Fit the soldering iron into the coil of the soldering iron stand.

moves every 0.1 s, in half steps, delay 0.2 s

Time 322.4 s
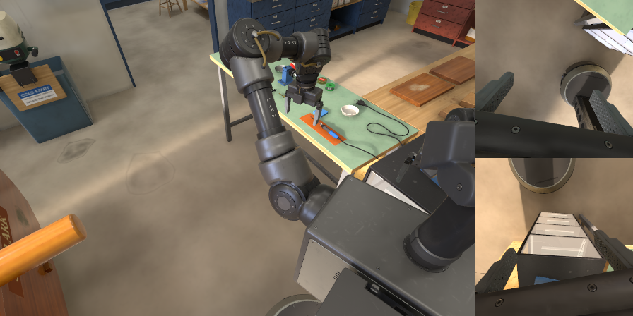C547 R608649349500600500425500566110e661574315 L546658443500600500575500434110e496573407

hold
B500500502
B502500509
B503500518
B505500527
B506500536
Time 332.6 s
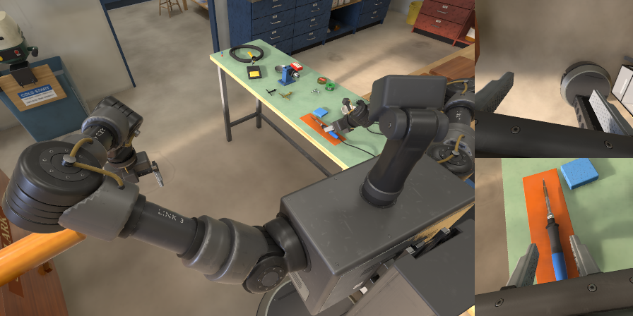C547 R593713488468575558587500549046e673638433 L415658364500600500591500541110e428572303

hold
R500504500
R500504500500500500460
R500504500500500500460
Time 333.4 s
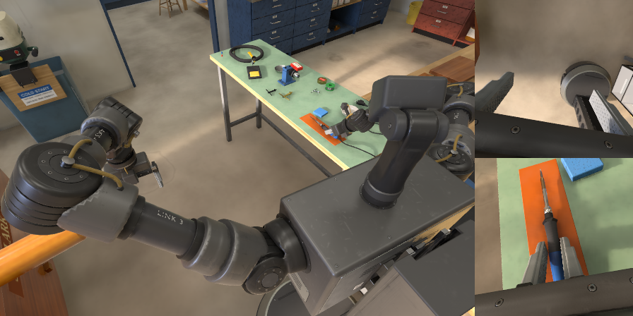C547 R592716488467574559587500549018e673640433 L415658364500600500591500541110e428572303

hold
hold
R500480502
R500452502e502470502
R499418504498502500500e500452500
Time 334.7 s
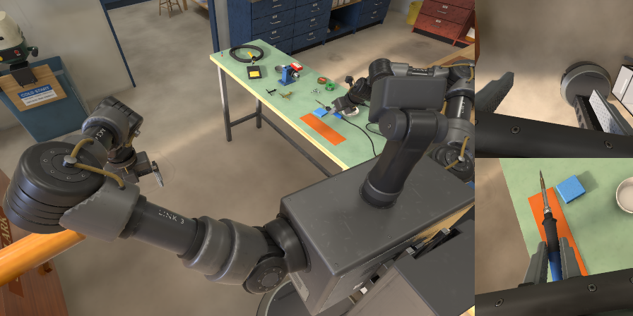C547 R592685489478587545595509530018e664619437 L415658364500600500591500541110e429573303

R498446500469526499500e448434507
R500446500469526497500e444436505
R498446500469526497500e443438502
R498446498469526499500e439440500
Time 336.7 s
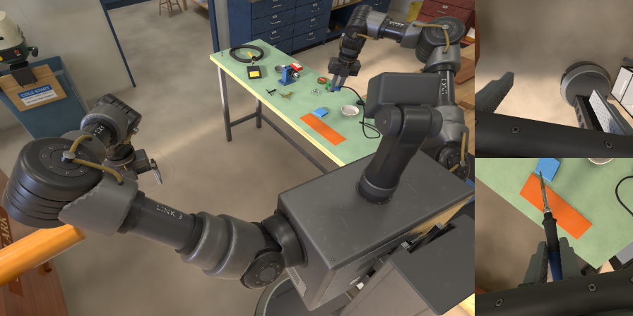C547 R587661497490599507598511487018e634592446 L412658370500600500591500542110e425573310

B553500507
B558500508
B563501509
B567501510
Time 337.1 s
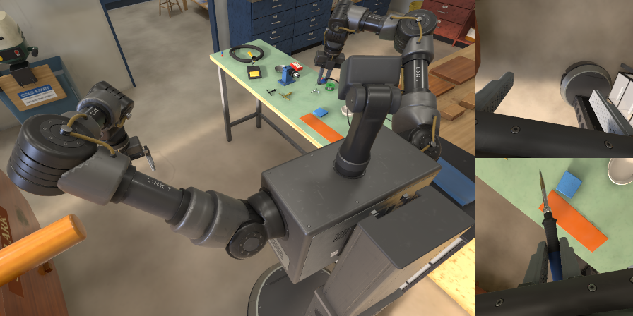C547 R576661514490599507599511488018e623592467 L403658384500600500590500543110e416573327

B571501509
B573501508
B573501509
B572501509
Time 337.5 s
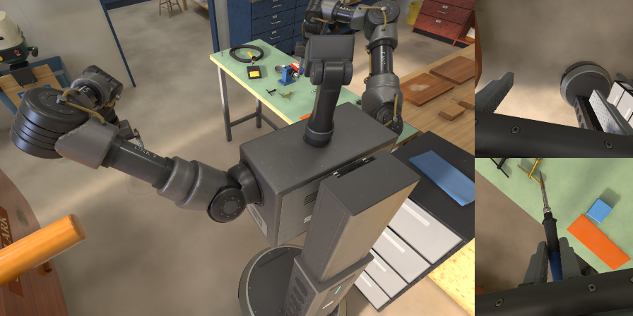C547 R556661543489599506599511491018e605592495 L387658409500600500589500546110e403573349

B572501509
B569501508
B565500507
B561500507
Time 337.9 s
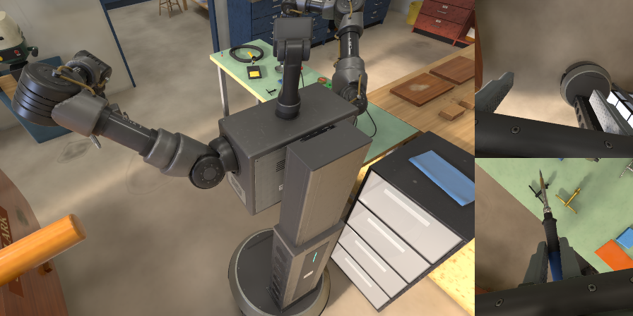C547 R539662567489599506599511494018e588592523 L373658428500600500587500549110e389572372

B556500508
B549500508
B542500506
B534500505
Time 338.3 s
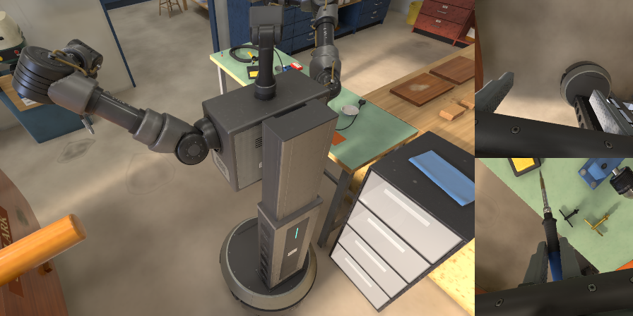C547 R521662592489599505599511496018e573592545 L359658449500600500586500551110e378572390

B527500504
B518500503
B510500502
hold
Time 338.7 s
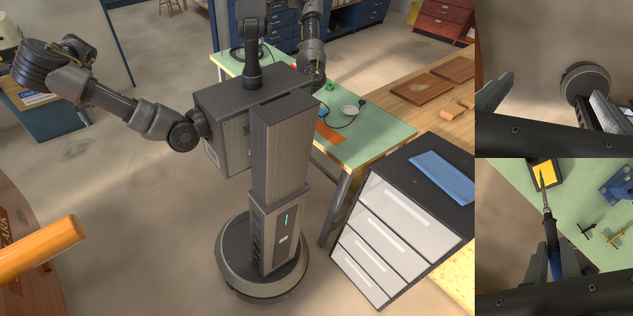C547 R513662602489599505599511497018e566592556 L352658457500600500586500552110e372572398

hold
hold
hold
hold
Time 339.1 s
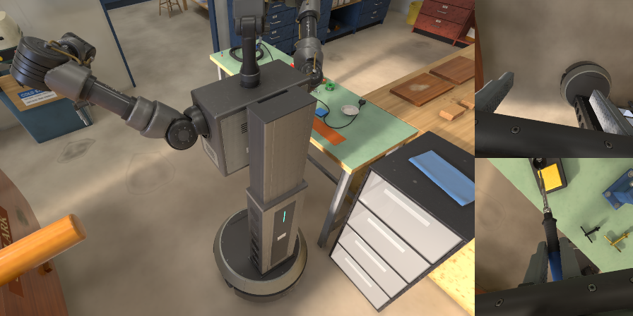C547 R512661602489599506599511497018e565592557 L352658457500600500586500552110e372572399

R497520518494500500500e478502503
R496538532490500499500e454512510
R494548544e447524517
R495548548496500500500e453530516
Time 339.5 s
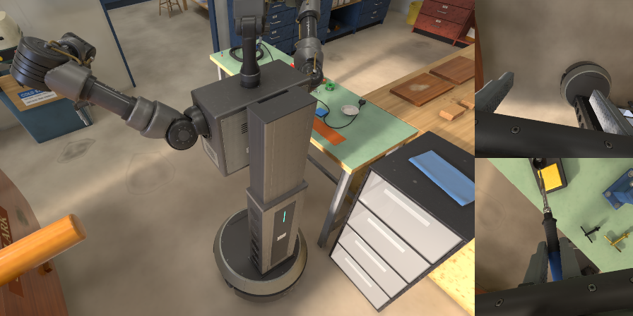C547 R512664604489599503599511497018e561593558 L352658457500600500586500552110e372573399

R496546548
R498544546
R496542544502498500500
R498544544504500500500
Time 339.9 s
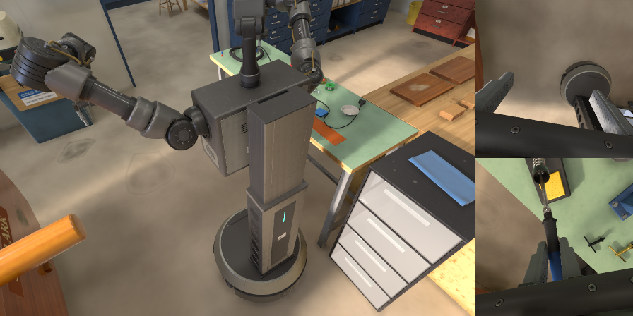C547 R511673614489599500599511497018e551600561 L352658458500600500586500552110e372573399

R496544540506500500500
R498544536508500500500
R499536528510500499500
R501530522510500501500
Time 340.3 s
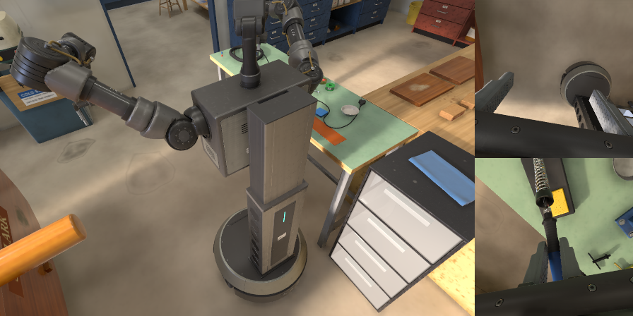C547 R510682622489599502599511498018e545607563 L352658457500600500586500552110e372573399

R501516512
hold
hold
hold
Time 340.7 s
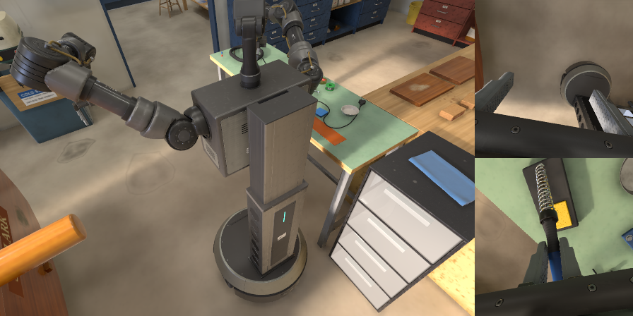C547 R510687626489599507599512498018e546610564 L352658457500600500586500552110e372573399

hold
hold
R500504502500500500522
R500506502500500500532
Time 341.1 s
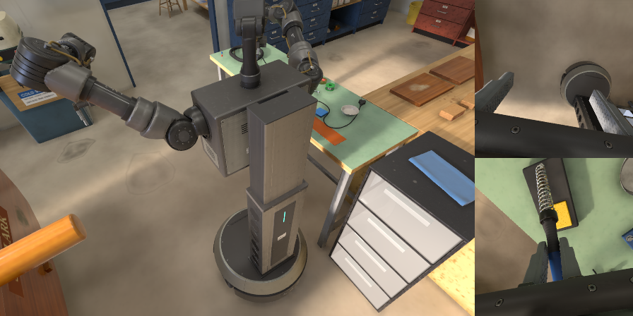C547 R510687626489599507599511498018e546610564 L352658457500600500586500552110e372573399

hold
R500500500
R502478492
R505452484
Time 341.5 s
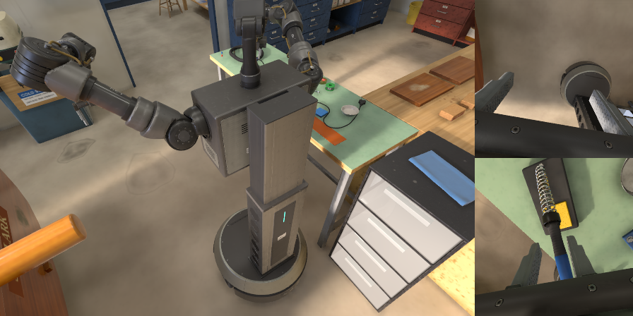C547 R510688626489599507599511498050e546610564 L352658458500600500586500552110e372573399

R507426476
R509412472
R509410472
R509420476
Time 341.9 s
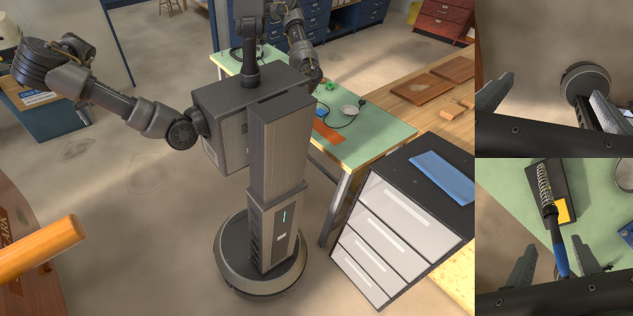C547 R512675622489599507599512498050e550602562 L352658457500600500586500552110e372573399

R505450484
hold
hold
R500502502
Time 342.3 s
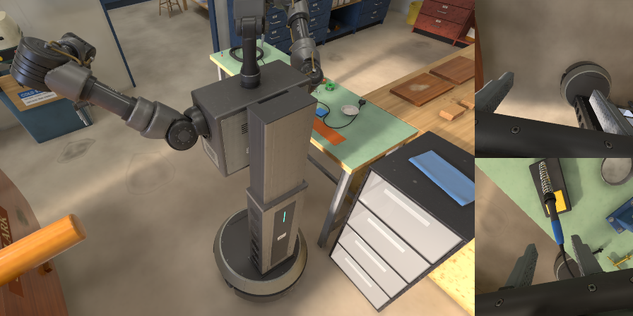C547 R513664618489599508599512498050e552595559 L352658457500600500586500552110e372573399

hold
hold
hold
hold
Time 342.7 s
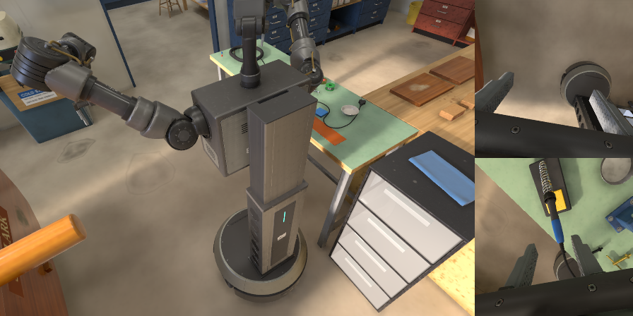C547 R513664619489599507599511498050e551595559 L352658457500600500586500552110e372573399

R500500500
hold
hold
hold
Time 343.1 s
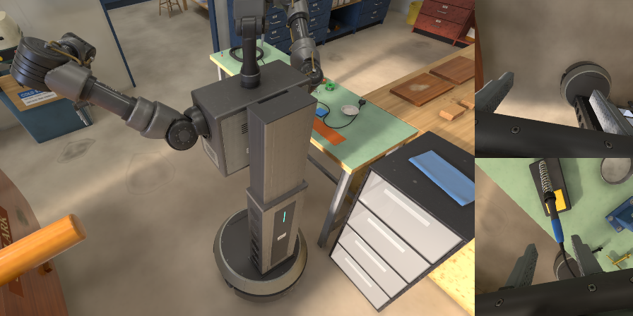C547 R513664619489599507599511498050e551595559 L352658457500600500586500552110e372573399

hold
hold
hold
hold
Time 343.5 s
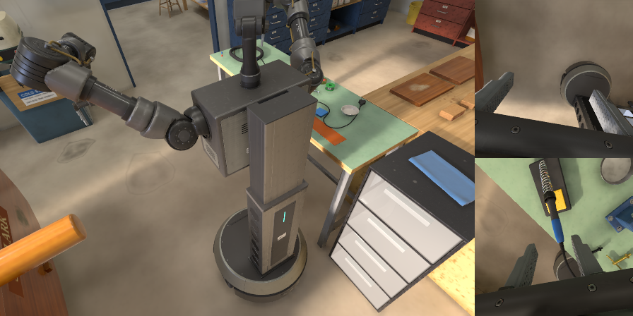C547 R513664619489599507599511498050e551595559 L352658457500600500586500552110e372573399

done
